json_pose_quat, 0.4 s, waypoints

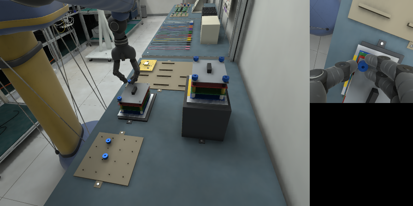R 480 -269 105, 1 0 -100, 100 -3 1, 12, tips 0 -19 177, 15 15 178, -15 17 178. Base. Camera 570 -1029 538, 3 78 -62, 99 -10 -7
{"arm": {"position": [0.480, -0.269, 0.105], "rotation": [0.002, 0.717, 0.697, 0.001], "gripper": 0.012, "thumb": [0.000, -0.019, 0.177], "index": [0.015, 0.015, 0.178], "middle": [-0.015, 0.017, 0.178]}, "base": [0.000, 0.000, 0.000]}

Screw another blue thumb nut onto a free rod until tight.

{"arm": {"position": [0.480, -0.271, 0.106], "rotation": [0.003, 0.633, 0.774, 0.003], "gripper": 0.014, "index": [0.015, 0.017, 0.178], "middle": [-0.015, 0.018, 0.178]}}
